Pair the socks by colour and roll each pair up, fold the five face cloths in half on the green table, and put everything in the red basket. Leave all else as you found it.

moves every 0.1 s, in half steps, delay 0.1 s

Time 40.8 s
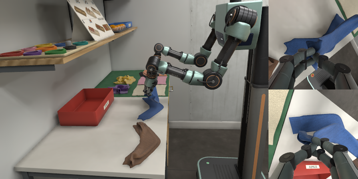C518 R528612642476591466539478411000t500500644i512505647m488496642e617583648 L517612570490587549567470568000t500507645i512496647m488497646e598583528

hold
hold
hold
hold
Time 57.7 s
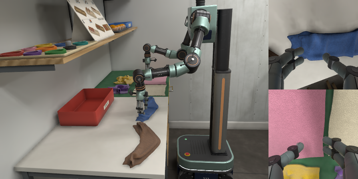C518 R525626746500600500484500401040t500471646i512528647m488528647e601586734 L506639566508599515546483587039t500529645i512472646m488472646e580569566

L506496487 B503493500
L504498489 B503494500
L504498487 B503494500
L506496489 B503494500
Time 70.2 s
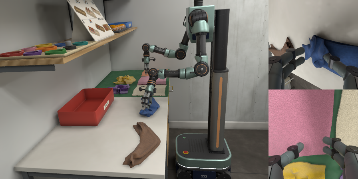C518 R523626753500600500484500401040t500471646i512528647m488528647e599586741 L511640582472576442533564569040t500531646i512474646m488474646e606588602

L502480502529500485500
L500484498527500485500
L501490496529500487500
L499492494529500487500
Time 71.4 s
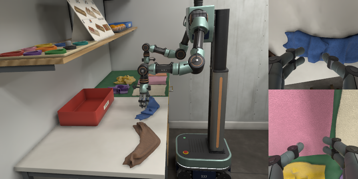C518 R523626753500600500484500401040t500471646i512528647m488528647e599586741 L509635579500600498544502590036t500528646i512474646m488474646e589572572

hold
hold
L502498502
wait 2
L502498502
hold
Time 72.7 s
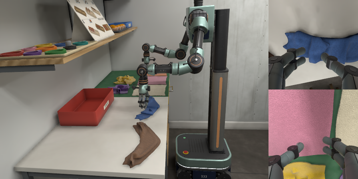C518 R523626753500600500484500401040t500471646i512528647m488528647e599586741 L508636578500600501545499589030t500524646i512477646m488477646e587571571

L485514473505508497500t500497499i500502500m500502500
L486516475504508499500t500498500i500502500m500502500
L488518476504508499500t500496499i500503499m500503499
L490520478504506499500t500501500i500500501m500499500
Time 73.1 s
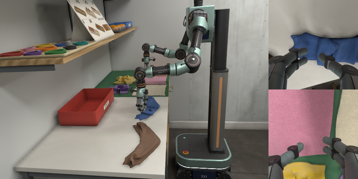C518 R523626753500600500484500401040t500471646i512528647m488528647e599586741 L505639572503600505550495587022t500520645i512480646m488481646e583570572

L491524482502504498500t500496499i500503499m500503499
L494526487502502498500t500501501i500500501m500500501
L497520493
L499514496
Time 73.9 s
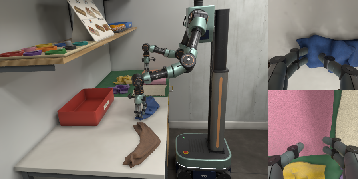C518 R523626753500600500484500401040t500471646i512528647m488528647e599586741 L502647567505600508552491585021t500520645i512481647m488482647e576571576

hold
L502496500
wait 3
L502500500
L502506500
L502510502
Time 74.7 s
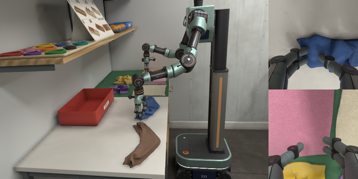C518 R523626753500600500484500401040t500471646i512528647m488528647e599586741 L502647567505600507552491585021t500520645i512481647m488482647e576570576

L502510502
L504510503
L506508503i500499500m500499500
L506506503i500498500
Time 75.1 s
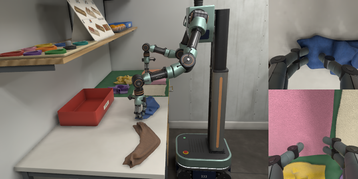C518 R523626753500600500484500401040t500471646i512528647m488528647e599586741 L502648567504600507552492585019t500520645i512483646m488483646e576571576

Lm500498500
L504504503m500498501
Li500497501m500497501
Lm500497502
L505504505t500495500i500502501m500502501
Lm500503501
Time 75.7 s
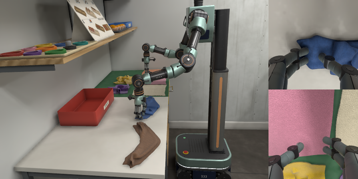C518 R523626753500600500484500401040t500471646i512528647m488528647e599586741 L502648567504600507552492585020t500520645i512483646m488483646e576571576

L507504507t500495500i500503501m500504501
L509502508t500495500i500504501m500504501
L509502508t500495500i500504501m500504501
L509502508t500495500i500504500m500504500
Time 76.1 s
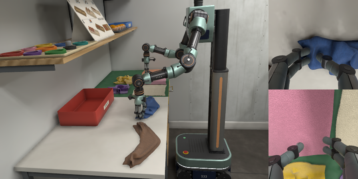C518 R523626753500600500484500401040t500471646i512528647m488528647e599586741 L502648568504600507553492585010t500514645i512486646m488487646e576571576

L507502507t500495500i500505500m500505500
L507502507t500495500i500504500m500505500
Lt500495500i500504500
L505502505t500494499i500504500m500504500
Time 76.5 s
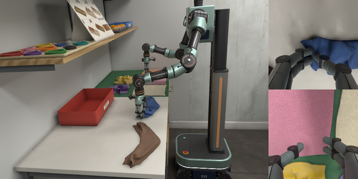C518 R523626753500600500484500401040t500471646i512528647m488528647e599586741 L503648569504600507552492585000t500508646i512492646m488493646e577571576

Lt500494499i500505500m500505500
Lt500498499i500505500
Li500506500m500501500
Lt500495498i500502499m500503499
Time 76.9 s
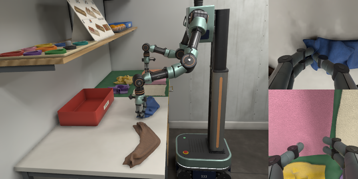C518 R523626753500600500484500401040t500471646i512528647m488528647e599586741 L503648569504600507552492585000t500508647i512493647m488494647e577571576

Lt500490496i500505497m500506497
Lt500485494i500508496m500510496
L506504503t500483492i500511495m500512495
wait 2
L504500503498498500500
L506496503496498501500
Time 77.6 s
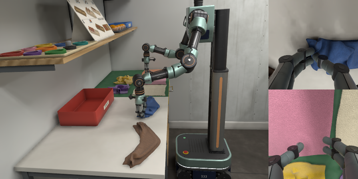C518 R523626753500600500484500401040t500471646i512528647m488528647e599586741 L503648569504600507552492585000t500507647i512495647m488494647e577572576

L506488503491498505500
L506478503486496508500
L505470507482494511500
L506468509479494513500
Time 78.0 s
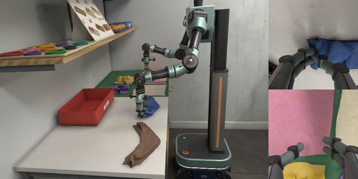C518 R523626753500600500484500401040t500471646i512528647m488528647e599586741 L504646569501600501551498586000t500507646i512495647m488494647e581572575

L508472512477498514500
L508476512475500514500
L509480516475500514500
L511482518477500514500
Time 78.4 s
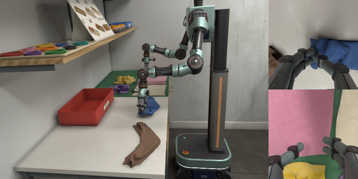C518 R523626753500600500484500401040t500471646i512528647m488528647e599586741 L504641571493599487548515586000t500507646i512495647m488494647e589574574

L513486519477500512500
L513488521475498514500
L513494521475498514500
L514500523475500514500
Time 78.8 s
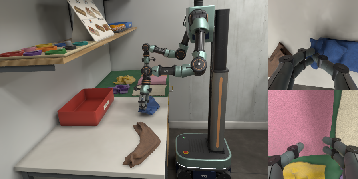C518 R523626753500600500484500401040t500471646i512528647m488528647e599586741 L506638574482593468545537581000t500507646i512495647m488494647e595579579

L514504525475500514500
L516506525475500514500
L516508525475500514500
L516510525476500512500
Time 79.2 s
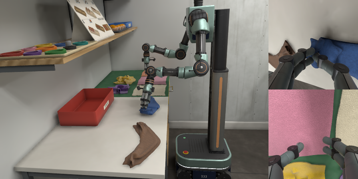C518 R523626753500600500484500401040t500471646i512528647m488528647e599586741 L509638578473584452540555573000t500507646i512495647m488494647e602585591

L514512523480500511500
L516518523484500509500
L513516519489500506500
L510514514491500505500
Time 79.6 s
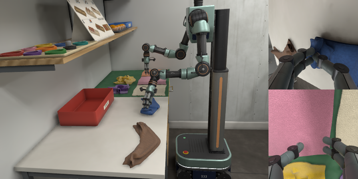C518 R523626753500600500484500401040t500471646i512528647m488528647e599586741 L511641583467574441535568565000t500507646i512495647m488494647e609589604

L506510509
L503506505498500502500
L502502500
L502500500
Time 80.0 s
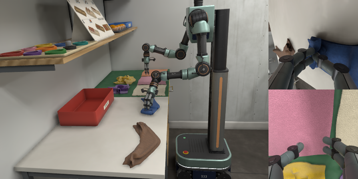C518 R523626753500600500484500401040t500471646i512528647m488528647e599586741 L513643585466570438534571562000t500507646i512495647m488494647e610589609

hold
hold
L505496507500502502500
L506496511
L508496514
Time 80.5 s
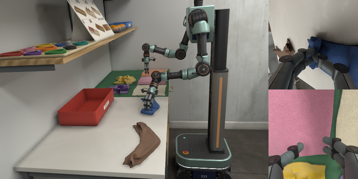C518 R523626753500600500484500401040t500471646i512528647m488528647e599586741 L513644586465570438534571561000t500507646i512495647m488494647e611589609

L508496512498500502500
hold
hold
hold
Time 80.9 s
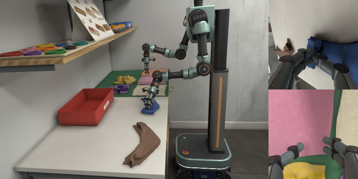C518 R523626753500600500484500401040t500471646i512528647m488528647e599586741 L514643588464569437534572560000t500507646i512495647m488494647e612590612

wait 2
L502496500t500487493i500508496m500509495
L502494500t500498496i500499498m500500497
L502492500t500510499i500488500m500490499
Lt500514500i500485500m500486500
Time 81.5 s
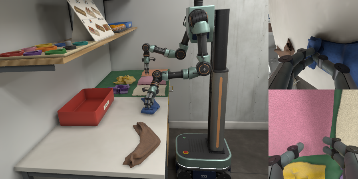C518 R523626753500600500484500401040t500471646i512528647m488528647e599586741 L514643588464569437534572560000t500507645i512494646m488493646e612590612

L500494500t500514501i500486501m500486501
L500494498t500508500i500492500m500492500
Lt500503500i500497500m500497500
hold
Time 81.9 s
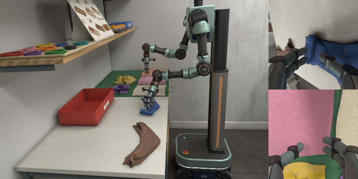C518 R523626753500600500484500401040t500471646i512528647m488528647e599586741 L514642588464569437534572560023t500521646i512480646m488480646e612590611

hold
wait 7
L504500503505500497500
L505500507512500492500
L508500512520500489500
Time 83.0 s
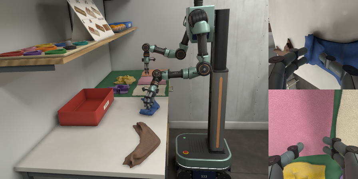C518 R523626753500600500484500401040t500471646i512528647m488528647e599586741 L514642588465571439535570562025t500522646i512480646m488480646e612590611

L510500514527500486500
L511500516529500485500
L511500518529500483500
L515502521527500483500
